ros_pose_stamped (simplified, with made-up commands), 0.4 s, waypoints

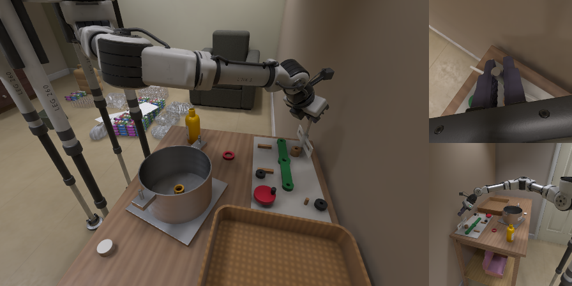R 889 232 147, 32 63 -71, 89 -45 0, 9. Base. Camera 901 -421 463, -40 70 -59, 87 50 0
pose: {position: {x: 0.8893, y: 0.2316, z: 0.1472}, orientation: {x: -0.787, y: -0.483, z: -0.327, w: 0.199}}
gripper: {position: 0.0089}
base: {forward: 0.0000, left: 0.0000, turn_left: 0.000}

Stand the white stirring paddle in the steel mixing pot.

pose: {position: {x: 0.8868, y: 0.2275, z: 0.1745}, orientation: {x: -0.787, y: -0.483, z: -0.327, w: 0.199}}
gripper: {position: 0.0000}
